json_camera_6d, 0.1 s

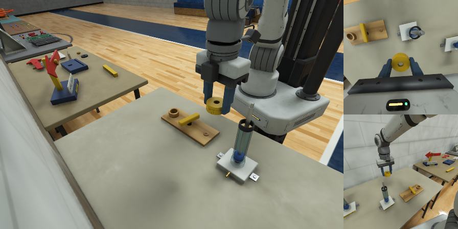R 112 -27 449, 6 79 61, 60 46 -66, 48. Base. Camera 519, -7 -79 -61
{"arm": {"position": [0.112, -0.027, 0.449], "rotation": [0.800, -0.402, 0.445, 0.597, 0.462, -0.656], "gripper": 0.048}, "base": [0.000, 0.000, 0.000]}

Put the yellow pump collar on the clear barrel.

{"arm": {"position": [0.157, -0.058, 0.437], "rotation": [0.727, -0.452, 0.517, 0.684, 0.412, -0.602], "gripper": 0.042}, "base": [0.000, 0.000, 0.000]}
